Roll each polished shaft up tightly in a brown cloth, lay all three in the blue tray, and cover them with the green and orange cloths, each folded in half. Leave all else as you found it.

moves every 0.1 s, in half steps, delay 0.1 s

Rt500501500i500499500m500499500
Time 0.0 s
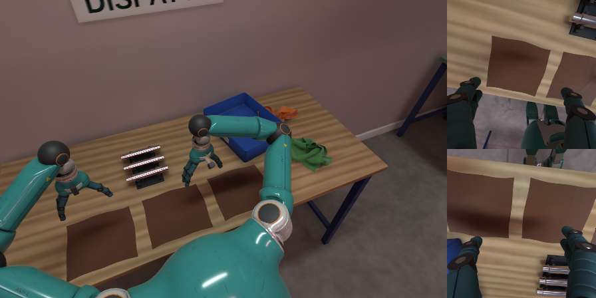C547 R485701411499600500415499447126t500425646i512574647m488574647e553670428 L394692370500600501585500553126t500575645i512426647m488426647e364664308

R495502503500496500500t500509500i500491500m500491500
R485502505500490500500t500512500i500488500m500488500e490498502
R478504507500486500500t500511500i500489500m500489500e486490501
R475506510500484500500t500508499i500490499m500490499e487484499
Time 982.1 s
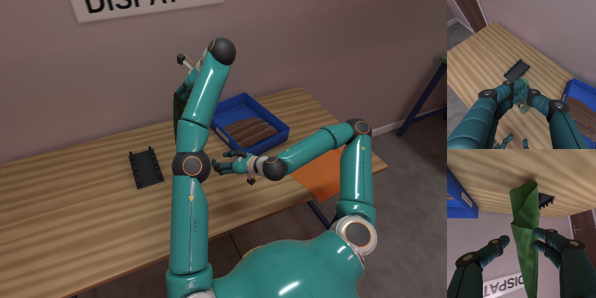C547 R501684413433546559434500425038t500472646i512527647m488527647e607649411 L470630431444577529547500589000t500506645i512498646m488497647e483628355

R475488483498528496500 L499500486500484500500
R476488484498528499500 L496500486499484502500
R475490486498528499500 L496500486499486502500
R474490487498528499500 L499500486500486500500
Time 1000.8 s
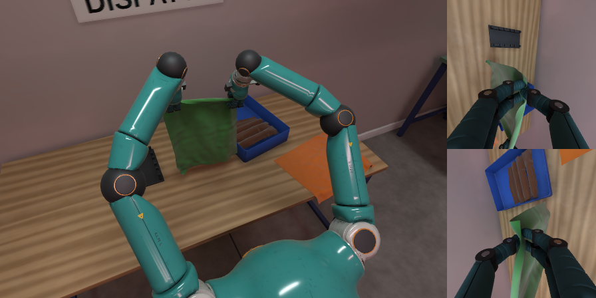C547 R511648450483588544532548418000t500493647i512507647m488506649e584627398 L461637430480584551470445578000t500506645i512498646m488498646e449623338

hold
hold
hold
hold
R496504507 L495504509
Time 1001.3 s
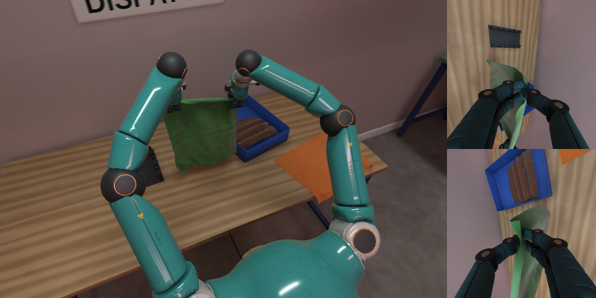C547 R511648450483588544532548418000t500493647i512507647m488506649e584627398 L461637430480584551470445578000t500506645i512498646m488498646e449623338

R491508516e489502498 L490510515
R488512519 L487514518
R487512518502500501500 L487512518
R490516518 L487512518
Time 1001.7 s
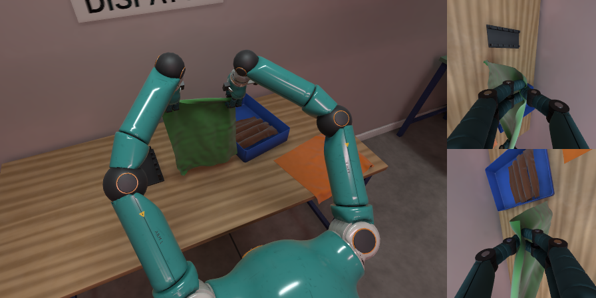C547 R509650453483588544532548418000t500493647i512507647m488506649e582627398 L459639433480584551470445578000t500506645i512498646m488498646e449624340

R491516519 L488516519
R490518520 L490520520
R488522519 L490522520
R490526520498500499500 L488524519498498499500
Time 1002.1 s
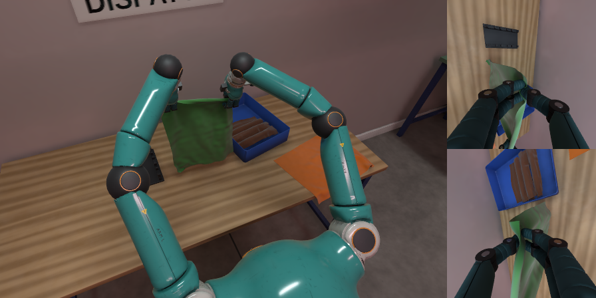C547 R506654458482588545532548418000t500493647i512507647m488506649e578630400 L456643438480584551470445578000t500506645i512498646m488498646e450627343

R493528520 L491526519497498497500
R495530514497500497500 L495528514497500497500
R499530507496500499500 L498530509496500499500
R501530496494500498500 L501530496496500499500
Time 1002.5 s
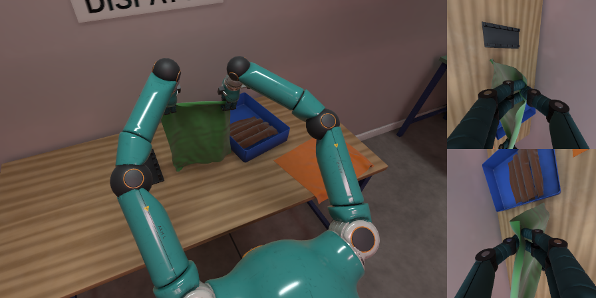C547 R505661461483589542533545417000t500493647i512507647m488506649e576634402 L455649441481586548468448579000t500506645i512498646m488498646e450630346

R506530487494500498500 L506532487494500498500
R509532478493500496500e519500503 L509532478493500496500
R511534475491500498500 L510532474491500498500
R511532475491500498500 L510532474491500498500
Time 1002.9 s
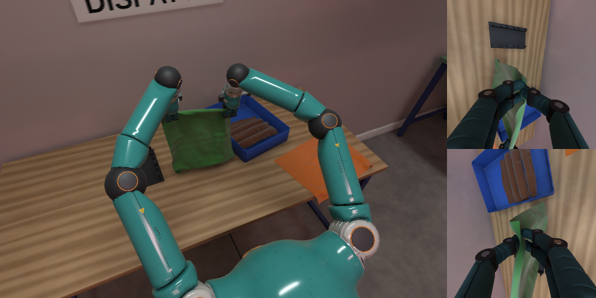C547 R507668457485591538533541415000t500493647i512507647m488506649e580635403 L457656437482588544468453582000t500506645i512498646m488498646e445631344

R511532475491500498500 L508530475493500496500
R511532472493500496500 L510530474493500496500e483500485
R511532472494500498500 L511530472493500496500e485498484
R512530471494500498500 L512530471493500496500
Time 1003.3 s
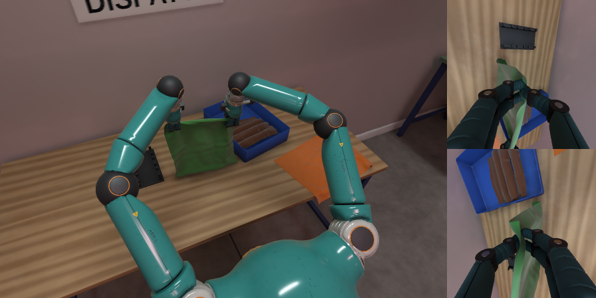C547 R508674452487593534534536413000t500493647i512507647m488506649e583636404 L459663432484590540467457584000t500506645i512498646m488498646e442632342

R512530471491500498500 L512530471493500496500
R512532471490500496500 L511532470491500498500
R512532468491500498500 L511532470491500498500
R513532467493500496500 L512532468493500496500
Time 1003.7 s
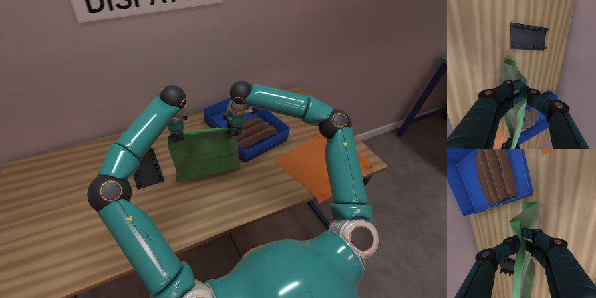C547 R511681444489595528535530411000t500493647i512507647m488506649e588637406 L461670424486593534466463587000t500506645i512498646m488498646e438632338

R515532468493500496500e514500502 L513530467493500496500
R513532467491500498500e514500502 L513530467491500498500
R513530467491500498500e516504503 L512532468491500498500
R512534468491500498500e512508505 L512534468493500496500
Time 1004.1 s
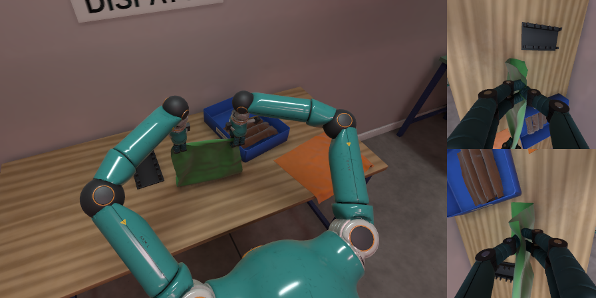C547 R515688437491597523536524410000t500493647i512507647m488506649e592638406 L464677417488595529465469588000t500506645i512498646m488498646e434633336

R512534468493500496500e510506504 L512534468493500496500
R515534468493500496500 L512532468493500496500
R513532467491500498500 L513532467493500496500
R513534467491500498500 L513534467491500498500
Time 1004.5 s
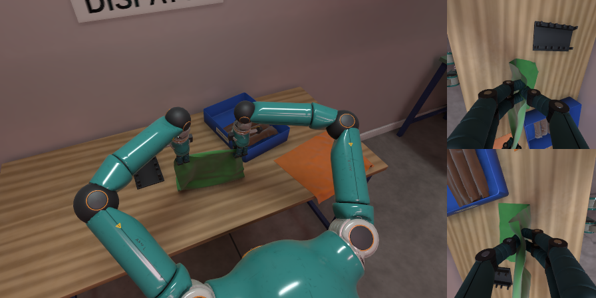C547 R517696430493598517536518409000t500493647i512507647m488506649e595640407 L467685410491597524465474590000t500506645i512498646m488498646e431635333

R513534467493500496500 L512534468491500498500
R513534467493500496500 L512534468493500496500
R513534467491500498500 L512534468493500496500
R512534468493500499500e509506502 L512534468494500498500
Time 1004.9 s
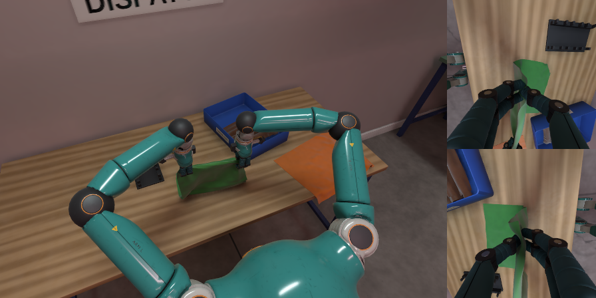C547 R520703422495599512536513408000t500493647i512507647m488506649e597642409 L470692403493598519464480591000t500506645i512498646m488498646e429637332

R514534469494500498500e506506502 L514534469494500498500
R513532467493500496500e506506502 L513534467491500498500
R512530468493500496500 L512532468491500498500
R512532468494500498500 L512534468494500498500
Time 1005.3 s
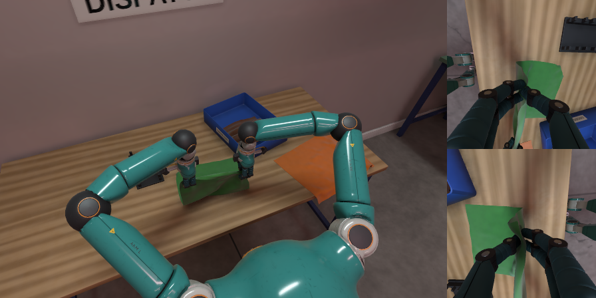C547 R523710416497600508537508407000t500493647i512507647m488506649e598643409 L473699396494599514464485592000t500506645i512498646m488498646e427638331

R513534467496500499500 L512532468494500498500
R515532468496500499500 L512532468e495500493
R515532468496500499500 L512532468496500499500
R513532467496500499500 L512532468497500497500
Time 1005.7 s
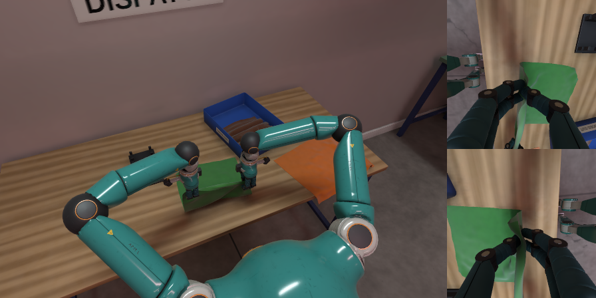C547 R526718408499600504537505407000t500493647i512507647m488506649e600645410 L476707388495599511464488593000t500506645i512498646m488498646e425640329

R513532467 L512532468494500498500
R512528468496500499500 L512532468
R512528471e499504502 L512530471496500499500
R511526472496500499500e499502502 L512530471494500498500
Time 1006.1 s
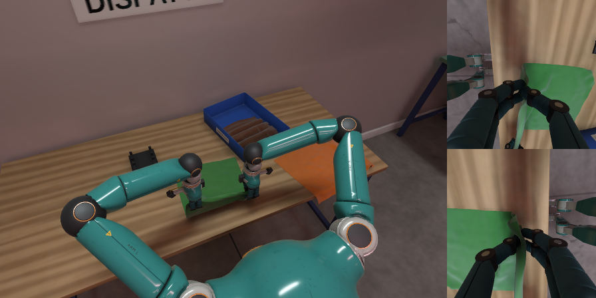C547 R528723402499600502537502407000t500493647i512507647m488506649e600647411 L478713382497600508464491593000t500506645i512498646m488498646e424641329

R510524474 L512530471
R510522477 L511530470497500497500
R509520478498500499500 L512528471497500497500
R509518478 L511526472496500499500
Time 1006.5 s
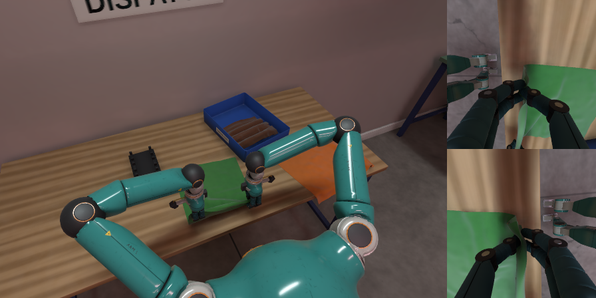C547 R531729396500600500537500407000t500494647i512507647m488506649e600648411 L481720375499600505464495593000t500506645i512498646m488498646e423643329

R507518480 L511526472
R507516483 L511526472497500497500
R507516483 L511526472
R507514483 L508524475497500500500
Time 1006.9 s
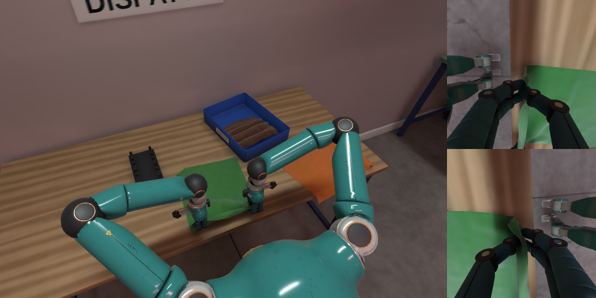C547 R532733392500600500537500407000t500494647i512507647m488506649e599650412 L483726369500600503464497593000t500506645i512498646m488498646e422645330

R506512484 L510524477497500500500
R506510487 L510522477496500499500
R506510487 L510522477
R505508486 L510520477e502500504
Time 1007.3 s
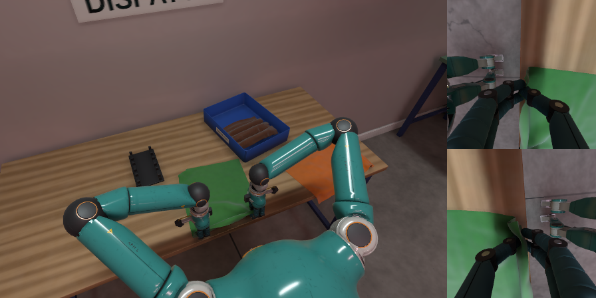C547 R533735389500600500536500407000t500494647i512507647m488506649e599650412 L485730364500600500464500593000t500506645i512498646m488498646e422646331

R505506486e496496499 L509520478
R505504488e497492497 L509518478
R505504488 L509516478
R505506488 L507518480
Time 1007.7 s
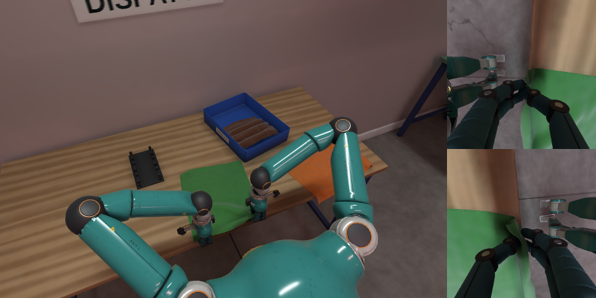C547 R535737386500600500537500407000t500494647i512507647m488506649e598650412 L487735359500600500464500593000t500506645i512498646m488498646e423647333

R505504491 L510516482e508496509
R504502493 L520518480497504497500e541446514
R502502494 L517514483e584390510
R502500494 L498504493502498501500e595380495
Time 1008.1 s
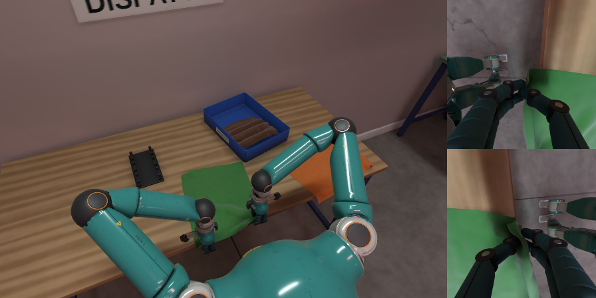C547 R535737384500600500537500407000t500494647i512507647m488506649e598650412 L490738355501600499465501594000t500506645i512498646m488498646e433636336

L489498501e556430488
hold
L497502500500498500500
hold
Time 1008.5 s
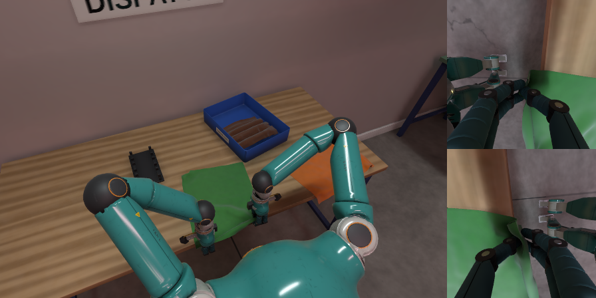C547 R535737384500600500537500407000t500494647i512507647m488506649e598650412 L489738355500600500463500593000t500506645i512498646m488498646e440627334

hold
hold
hold
R503502497
R504504493497500500500t500509495i500494497m500492496 L500502500498500499500t500494497i500502498m500503498e486514501
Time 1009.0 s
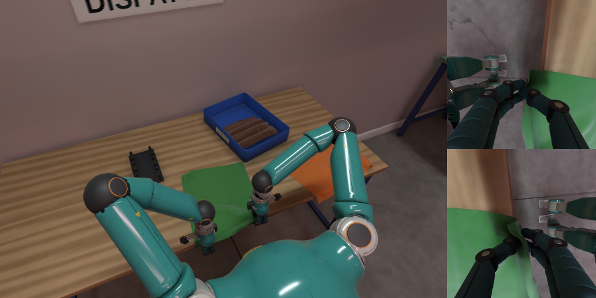C547 R535737384500600500537500407000t500494647i512507647m488506649e598650412 L489738355500600500463500593000t500506645i512498646m488498646e440627334

R504504490t500493498i500509499m500508498 Lt500509500i500487501m500487501e480520501
R504502490498500499500t500477498i500522499m500522498 L500502500498500499500t500524501i500475501m500475501
R505502488498500499500t500474499i500525500m500525499 L501502498496500499500t500527500i500473500m500474500e485516502
R506502487496500499500t500479500i500519500m500521500 L501502498496500499500i500479500m500478500e482520503
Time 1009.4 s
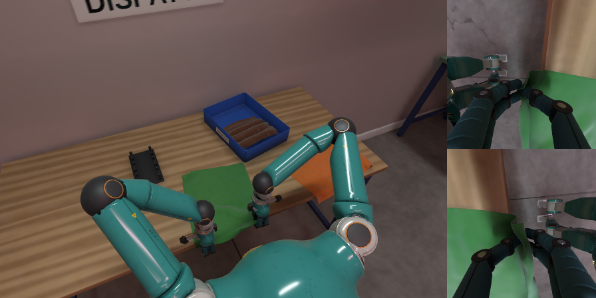C547 R536738382501600499537499407019t500482646i512519647m488517647e597650412 L489739355501600499463501593018t500519646i512483647m488484647e436631335

R505502486t500490500i500509500m500511500 L500502497496500499500t500509499m500488499e483518501
R503500487498500499500t500497500 Lt500503500i500495500m500494500e487514499
R505500486498500499500m500501500 L500500497498500499500
R505500486496500499500 L501500498497500497500
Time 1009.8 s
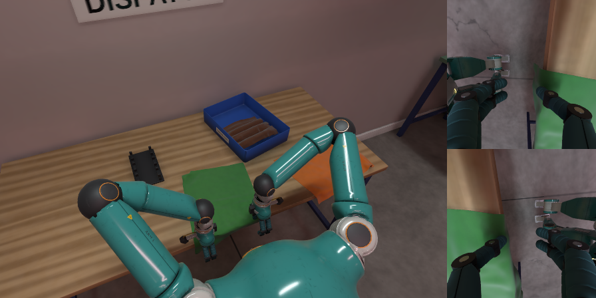C547 R537738379502600497537496407048t500467646i512532647m488532647e597651412 L489739354502600496463504593048t500533645i512468647m488468647e434634335

R506498487 L501498498
R505498488496500499500 L500498500497500500500
R505498488 L500496500497500500500
R504498490498500499500
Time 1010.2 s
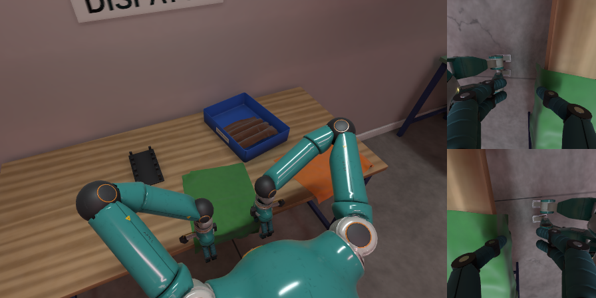C547 R539738376502600494536494407048t500467645i512532647m488532647e597651413 L489739354502600494463506593048t500533645i512468647m488468647e433634335

R504498490498500499500 L500498500498500499500
R502498491 L500498500
R502498494497500500500 L500498500
hold
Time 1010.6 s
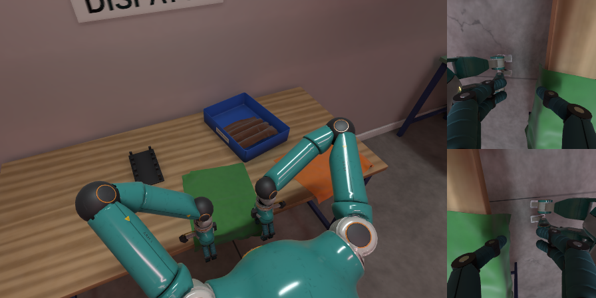C547 R539738374503600493536493407048t500467645i512532647m488532647e597650412 L489738354503600493463508593048t500533645i512468647m488468647e433634334

hold
hold
hold
hold
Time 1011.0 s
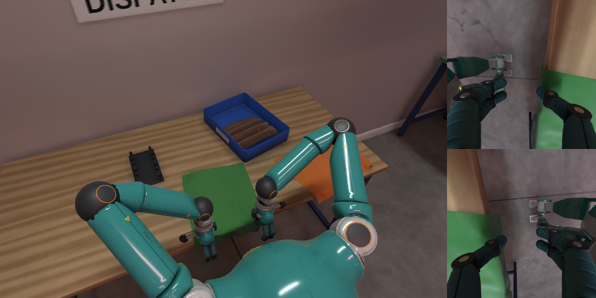C547 R539738373503600492536492407048t500467645i512532647m488532647e598651412 L489738354503600493463508593048t500533645i512468647m488468647e433634334

hold
hold
hold
hold
